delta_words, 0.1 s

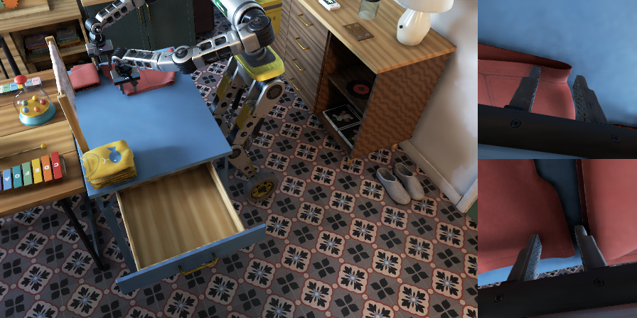R -632 1145 1559, -5 100 -2, -92 -5 -40, 44. L -485 1143 1387, -9 97 21, -92 0 -40, 43. Base. Camera 1949, 0 76 65, 100 0 0

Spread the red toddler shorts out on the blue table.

R down 7 L down 7 B500500500
